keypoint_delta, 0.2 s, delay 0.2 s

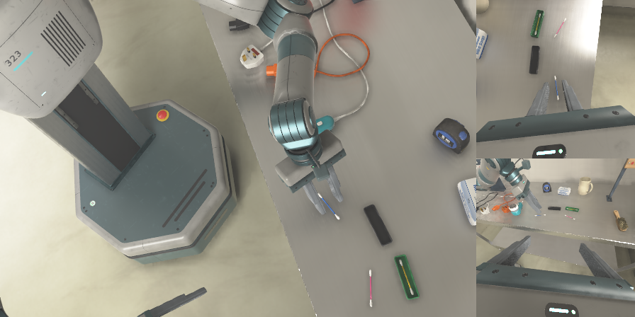R -223 1028 86, 62 64 45, 45 18 -88, 128. L -13 1160 353, 21 93 -30, -83 0 -56, 34. Camera 1211, -16 92 37, 98 18 0

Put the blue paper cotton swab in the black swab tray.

R500500500500500500500500500 L501512500504500504496500498
